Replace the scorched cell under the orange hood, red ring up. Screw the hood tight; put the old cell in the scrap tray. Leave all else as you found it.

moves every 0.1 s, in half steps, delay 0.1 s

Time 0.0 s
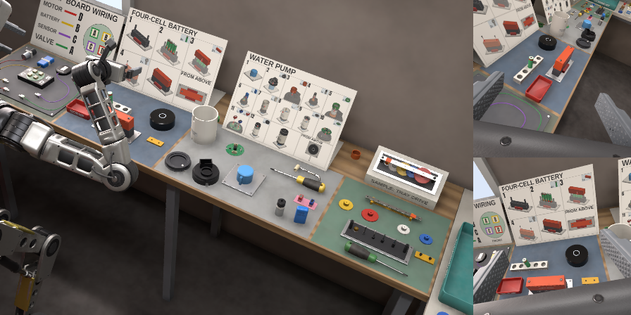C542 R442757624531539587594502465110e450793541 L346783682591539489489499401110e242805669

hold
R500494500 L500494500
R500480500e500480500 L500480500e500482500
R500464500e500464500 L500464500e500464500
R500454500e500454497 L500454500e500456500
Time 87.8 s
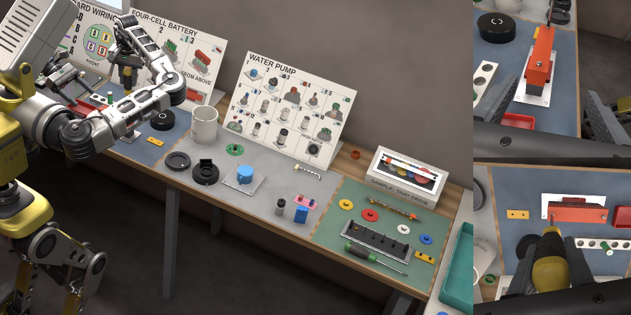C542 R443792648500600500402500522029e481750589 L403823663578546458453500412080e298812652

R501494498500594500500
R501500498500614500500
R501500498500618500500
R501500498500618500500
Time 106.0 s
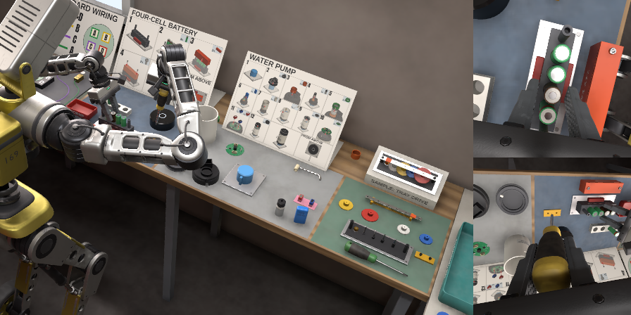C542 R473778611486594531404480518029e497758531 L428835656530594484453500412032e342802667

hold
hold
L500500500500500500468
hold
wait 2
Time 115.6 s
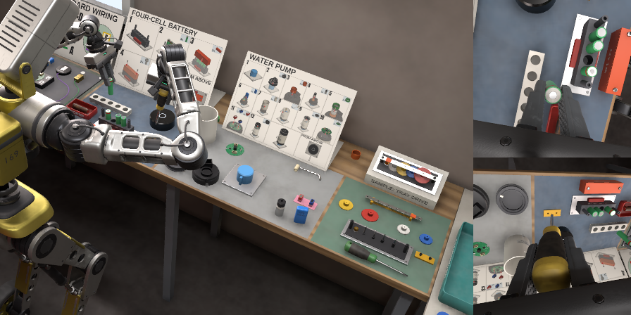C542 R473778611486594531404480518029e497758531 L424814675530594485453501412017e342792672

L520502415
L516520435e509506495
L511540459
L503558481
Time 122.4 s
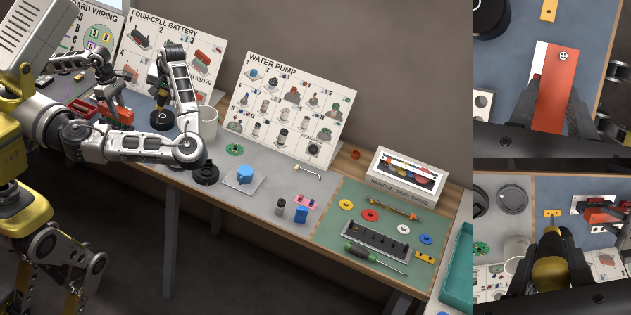C542 R473778611486594531404480518029e497758531 L434831653530594484453500412031e349800667

L500520500
L500510500
hold
hold
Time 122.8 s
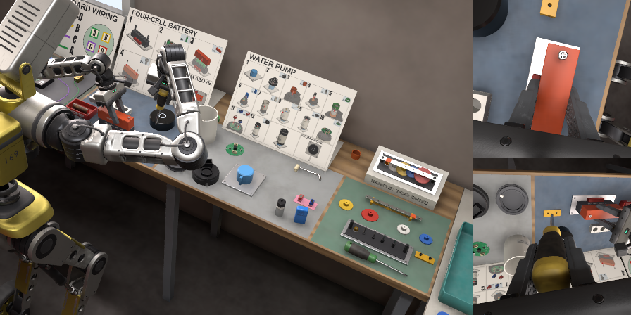C542 R473778611486594531404480518029e497758531 L434835653530594484453501412031e348802666

L500504500499500502519
hold
hold
hold
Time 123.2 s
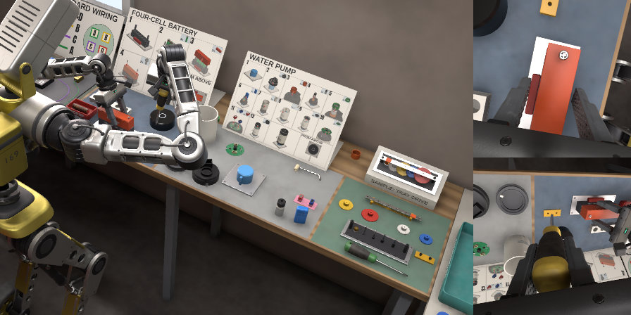C542 R473778611486594531404480518029e497758531 L434836653530594484453500412050e348802666

L498478499
L497442500
L488426508498504493500
L467438517497508485500
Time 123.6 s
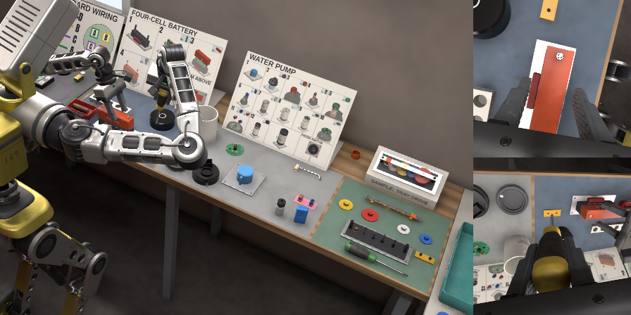C542 R473778611486594531404479518029e497758531 L434828653531594483452500412050e349800667

L447454529494512476500
L435462537492514469500
R487502515496500499500 L428466542493516465500
R465506544490500497500e506480565 L423468542491520461500
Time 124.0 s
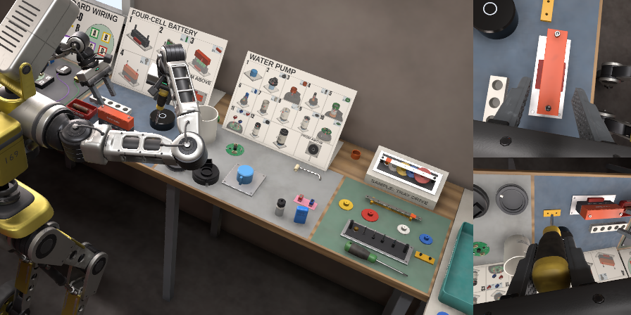C542 R473778611486594530404479518029e497758531 L422817659547585476445507417050e333799670

R450508565485500493500 L424472541489520457500
R445508571484500491500 L431476539490518455500
R445508569484500491500 L436482535493520450500e412522455
R445508569485500493500 L435486534492522441500e427530447
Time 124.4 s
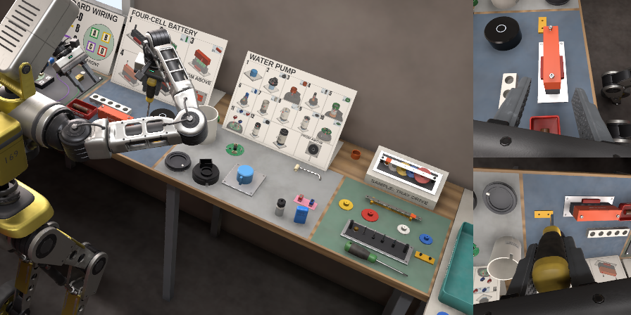C542 R462780625491598519403487520029e497753551 L406811668567564463438521424050e308801665

R444508570485500493500 L447490529496516449500
R445510569485500493500 L474494515498506475500
R447510566485500493500 L496500502500502494500
R450512563485500493500
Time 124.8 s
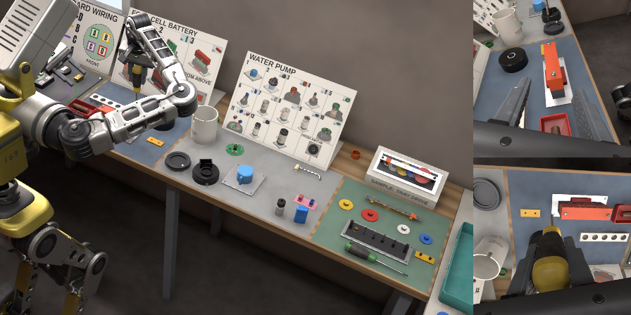C542 R450782640496600507402495521029e490748574 L397809673579542455440537429050e297806656

R460520550490500494500
R478538529
R494536510500500500500
R499518502
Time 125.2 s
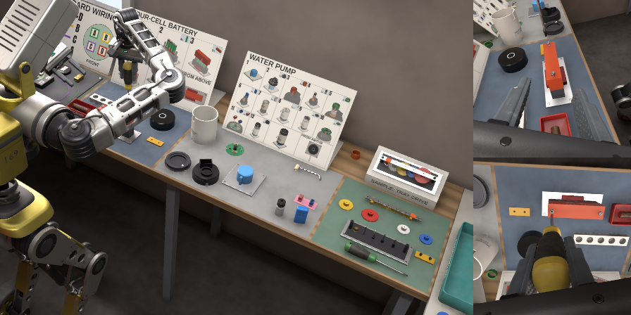C542 R443788649500600500402500522029e480748589 L397810672579542455440537429050e297806656

hold
hold
R501500498
R500504497500478500500
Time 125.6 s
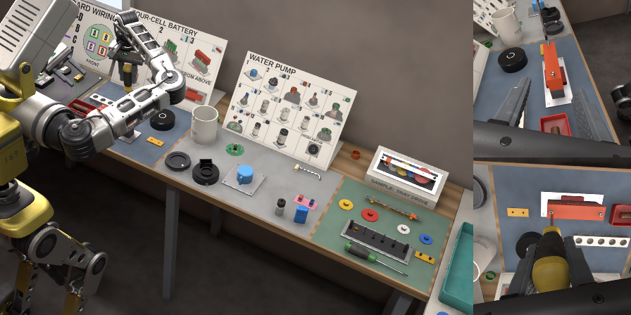C542 R443790649500600500402500522029e480749589 L397810672579542455440537429050e297806656

R500510497500440500500e503502497
R500514497500436500500e503504497
R500514497500466500500e503510500
R500512500500518500500e502506501
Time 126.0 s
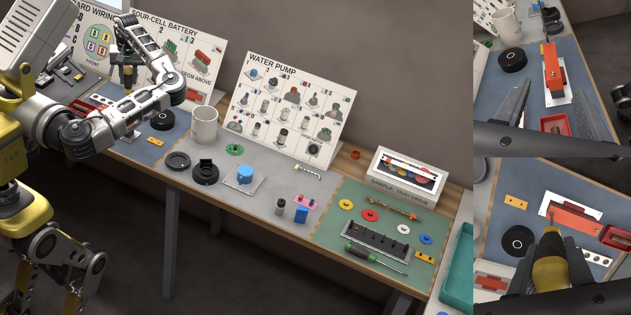C542 R443792648500600500401500487029e481750589 L397810672579542455440537429050e297806656

R500508500500572500500
R500508500499606502500
R503508500499616502500
R501506498499618502500
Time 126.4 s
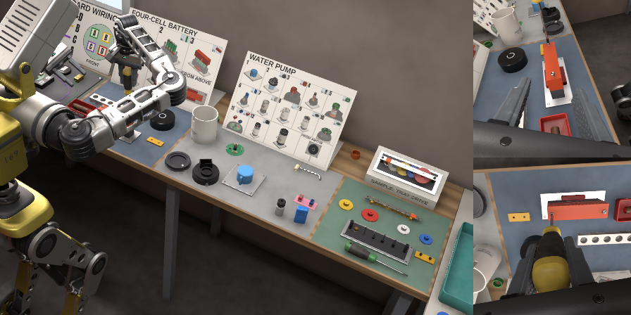C542 R443792648500600500409500541029e481750588 L397810672579542455440537429050e297806656

R501506498500618500500
R500506497500618500500e500486494
R501506498499618502500
R500506500499618502500
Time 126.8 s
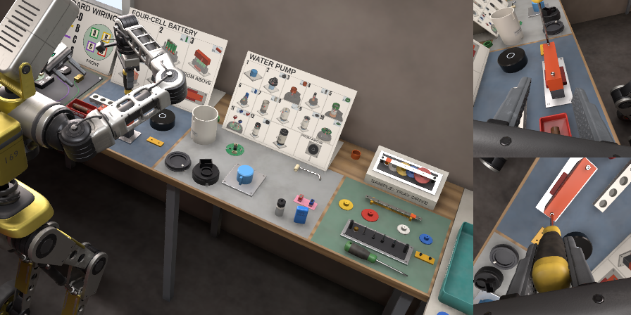C542 R443792648500600500473500596029e481747588 L397810672579542455440537429050e297806656

R498506499500618500500
R498506499500618500500e498486496
R498506499500618500500
R498506499500618500500
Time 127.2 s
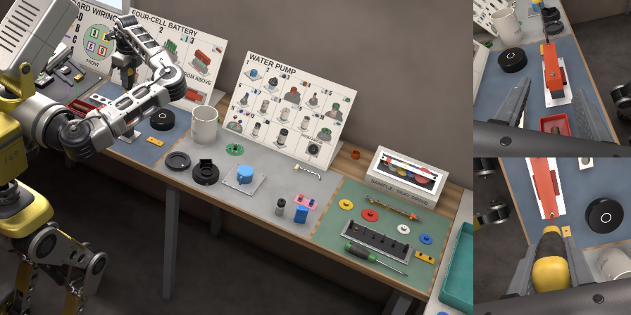C542 R443792648500600500557500582029e481744587 L397810672579542455440537429050e297806656

R498506499500618500500e497482495
R498506499502618501500
R497506500500618500500
R499506502500618500500
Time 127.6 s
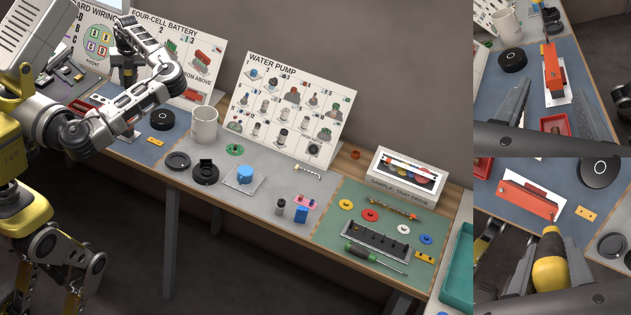C542 R443792647500600500600500509029e480741586 L397810672579542455440537429050e297806656

R499506502500618500500
R499506502500618500500e491480498
R499506502500618500500
R499506502500618500500
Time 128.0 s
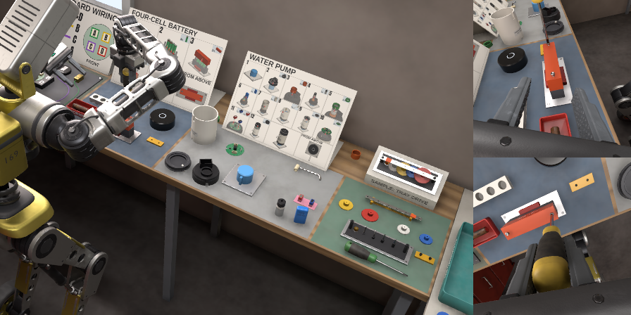C542 R442792648500600500570500429029e478737585 L397810672579542455440537429050e297806656

R500506503500618500500
R502506501500604500500
R502506501500582500500e490480497
R500506500500552500500
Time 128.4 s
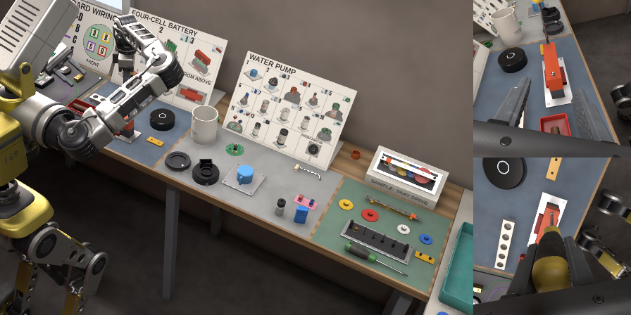C542 R442792648500600500498500400029e477733585 L397810672579542455440537429050e297806656

R500506500500524500500
hold
hold
R500496500
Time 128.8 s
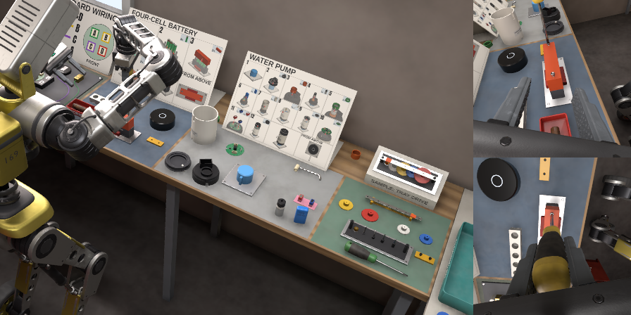C542 R442792648500600500482500402029e476731584 L397810672579542455440537429050e297806656

R500488500500492500500
R498488499500452500500
R498494499500406500500
R501500498500386500500
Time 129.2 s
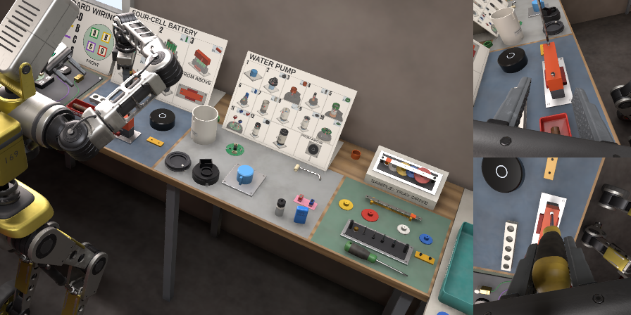C542 R442791648500600500507500400029e476731584 L397810672579542455440537429050e297806656

R503502500500382500500
R501502498500382500500
R500500500500382500500 L500500500
R500500500500382500500e506514502
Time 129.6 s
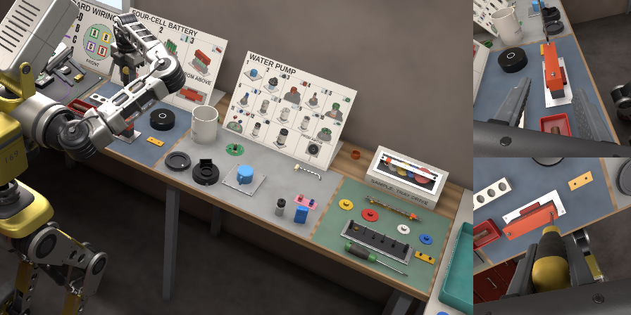C542 R442791648500600500582500443029e478737585 L397810672579542455440537429050e297806656

R501500498500382500500
R501500498502382501500
R503500500502382501500
R502500501500382500500
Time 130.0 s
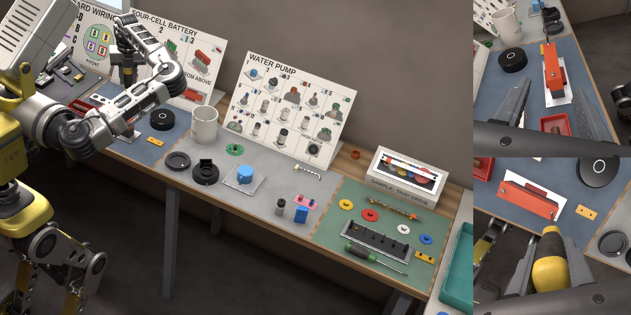C542 R443791647500600500596500528029e480740586 L397810672579542455440537429050e297806656

R502500501500382500500
R500502500500382500500e502512504
R502502501500382500500
R500500503500380500500
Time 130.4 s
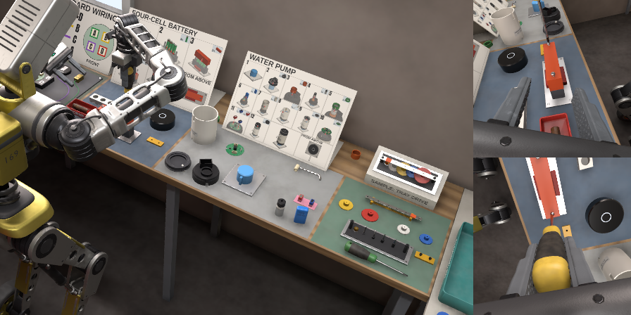C542 R443791648500600500538500592029e481744587 L397810672579542455440537429050e297806656

R500500503500380500500
R499500502500382500500
R499500502500382500500
R499500502500382500500e500510503
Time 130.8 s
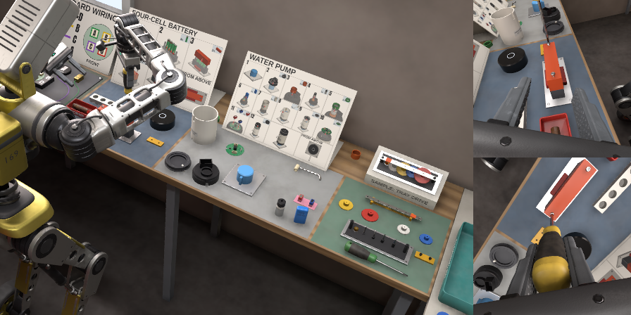C542 R443791648500600500451500587029e481748588 L397810672579542455440537429050e297806656

R499500502500384500500
R497500500500396500500
R498502499500416500500
R500506500500450500500
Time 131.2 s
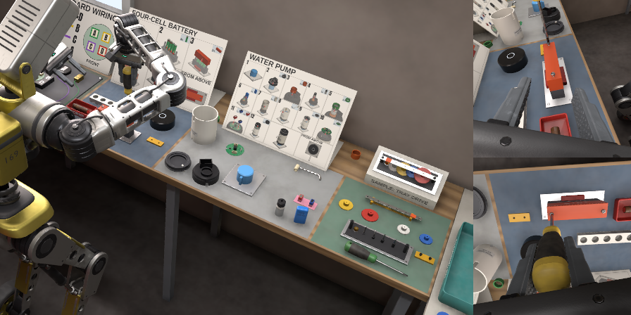C542 R443792648500600500403500524029e481750589 L397810672579542455440537429050e297806656

R500510500500490500500
R500508500500548500500
R501506498500594500500e501490496
R501506498500616500500
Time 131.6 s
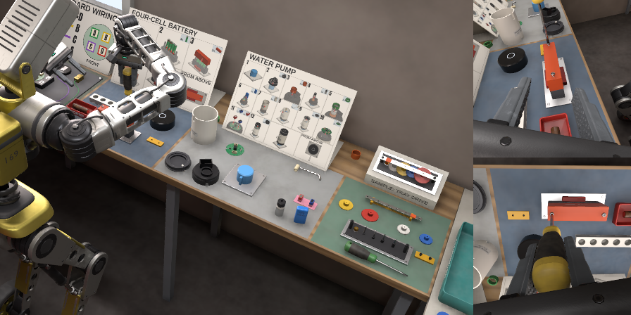C542 R443792648500600500406500535029e481751589 L397809672579542455440537429050e297806656

R501506498499620502500
R501506498499620502500
R501506498500620500500e500486494
R500506497500622500500
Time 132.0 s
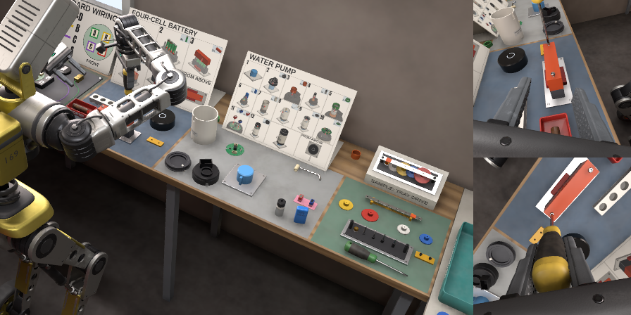C542 R443792648500600500467500595029e481749588 L397810672579542455440537429050e297806656

R500506497500622500500
R498506499500620500500
R498506499499620502500
R498506499502620501500e498480493
